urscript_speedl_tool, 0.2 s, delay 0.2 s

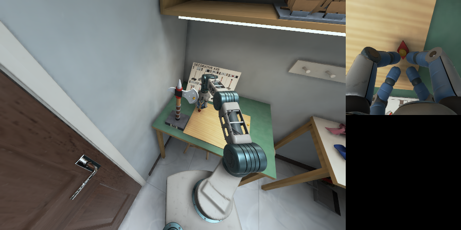R 240 713 701, 0 100 0, -44 0 90, 22, tips 0 -20 157, 21 0 158, 0 20 158, -21 0 158. Base. Camera 771, 0 77 64, 100 0 0

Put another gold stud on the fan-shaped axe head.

speedl(in_tool([0.013, -0.011, 0.044, 0.00, 0.00, 0.00]), a=5)
rq_move(219)
set_thumb([0.000, 0.000, 0.000])
set_index([0.000, 0.000, 0.000])
set_middle([0.000, 0.000, 0.000])
set_ring([0.000, 0.000, 0.000])
set_base([0.000, 0.000, 0.00])
